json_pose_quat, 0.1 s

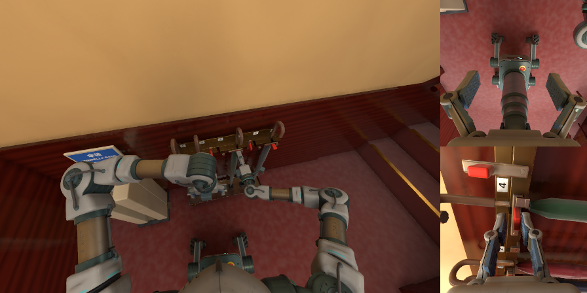R 629 -158 722, 99 12 -1, 1 -13 -99, 22. L 377 20 892, 0 0 -100, 0 -100 0, 96. Base. Head -6 56. Camera 218 -10 1447, 55 -5 -83, -10 -100 0
{"right": {"position": [0.629, -0.158, 0.722], "rotation": [0.495, -0.561, 0.435, -0.500], "gripper": 0.022}, "left": {"position": [0.377, 0.020, 0.892], "rotation": [0.000, -1.000, -0.001, -0.001], "gripper": 0.096}, "base": [0.000, 0.000, 0.000], "head": [-0.098, 0.980]}

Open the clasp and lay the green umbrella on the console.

{"right": {"position": [0.629, -0.156, 0.730], "rotation": [0.452, -0.595, 0.386, -0.541], "gripper": 0.020}, "left": {"position": [0.369, 0.066, 0.901], "rotation": [0.002, -1.000, -0.001, 0.001]}}
